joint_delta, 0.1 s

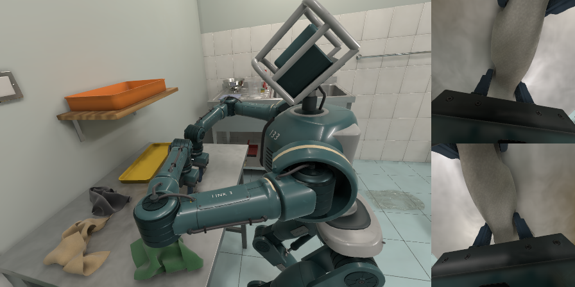R joints 95 25 -95 104 84 -83 -9, 449 -49 843, 17 1 -99, 99 -1 17, 44. L joints 89 29 -89 106 80 -88 -12, 450 70 842, 17 0 -99, -99 0 -17, 44. Torso joints 271. Base. Camera 121 606 1330, 28 -86 -42, -96 -26 -10

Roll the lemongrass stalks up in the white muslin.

R494495507474529492478500 L498492506473529489474500 B500500500
